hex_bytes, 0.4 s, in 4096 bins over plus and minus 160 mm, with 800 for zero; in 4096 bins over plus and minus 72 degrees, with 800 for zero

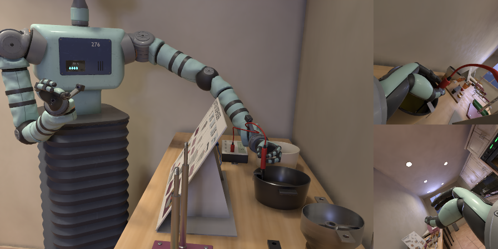R -302 122 825, 68 -14 -72, -67 -52 -53, 26, tips 13 20 104, 18 59 106, 4 59 105. L 236 311 945, -47 10 -88, -88 -4 47, 9, tips 14 -27 104, 19 -48 105, 4 -50 105. Base. Camera 438, 1 23 97, 100 -4 0

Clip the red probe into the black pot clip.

800800800800800800AC38008008008008008008008008007C0804805800800800FFF800800800800800800800800800800800800
